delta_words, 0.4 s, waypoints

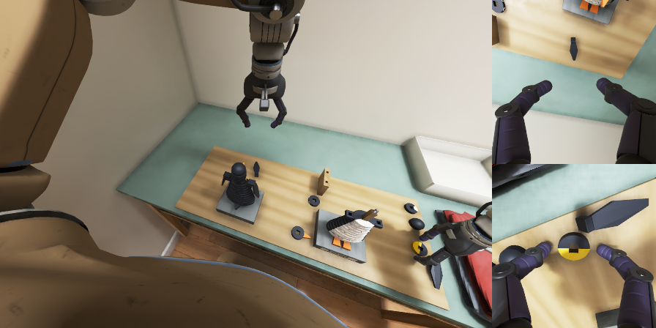R 533 550 105, -1 100 -1, -68 -1 -73, 58, tips 0 -38 146, 0 37 147. L 41 297 376, 0 99 12, -100 0 4, 57, tips 0 37 146, 0 -36 146. Base. Head 20 52. Camera 1357, 0 79 61, 100 0 0

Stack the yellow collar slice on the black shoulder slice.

R down 5 tipaway 0 close 7t500506500i500494500 L right 0 open 1t500500500i500500500 B500500500 E499500
